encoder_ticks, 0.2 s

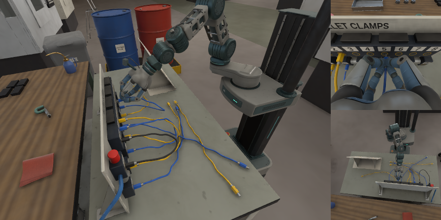R joints 55 -81 27 98 18 8 148, 728 20 213, 76 2 -65, -44 -72 -54, 4, tips 0 -8 155, 9 0 156, 0 15 155, -16 0 156. Torso joints 583. Base. Camera 693 653 632, -18 -74 -65, -96 28 -6
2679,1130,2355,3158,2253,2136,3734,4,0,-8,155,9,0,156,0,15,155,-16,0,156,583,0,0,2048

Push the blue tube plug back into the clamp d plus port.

2675,1127,2356,3160,2260,2133,3739,0,0,12,141,-23,0,130,0,-17,133,17,0,132,583,0,0,2048
